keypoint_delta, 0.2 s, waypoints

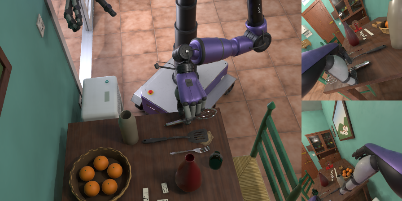R -325 981 1266, 49 50 -71, -68 -28 -67, 168, tips 26 -19 216, 37 182 218, 7 183 219, -22 184 213, -49 181 180. L 74 1431 979, -7 95 -29, -27 27 92, 20, tips 29 -49 195, 29 -115 198, 11 -76 130, -17 -71 116, -37 -68 104. Camera 1460, -5 79 61, 100 7 0

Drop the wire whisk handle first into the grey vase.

R500500500t500500500 L500505500499502504502499495t500500500i500501500m500500500r499500500l500500501
